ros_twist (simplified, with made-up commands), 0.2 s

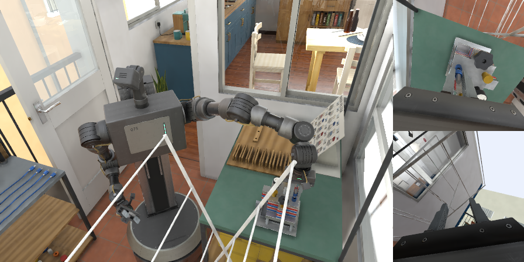R 344 -174 785, 81 19 55, -31 -67 68, 50. L 625 485 970, 0 0 -100, -60 -80 0, 16. Base. Camera 1220 -90 1862, -77 23 -59, 33 94 -6

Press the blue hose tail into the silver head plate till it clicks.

right_twist: {linear: {x: 0.000, y: 0.000, z: 0.000}, angular: {x: 0.00, y: 0.00, z: 0.00}}
right_gripper: {position: 0.050}
left_twist: {linear: {x: 0.000, y: 0.000, z: -0.019}, angular: {x: 0.00, y: 0.00, z: 0.00}}
left_gripper: {position: 0.000}
cmd_vel: {linear: {x: 0.000, y: 0.000}, angular: {z: 0.00}}
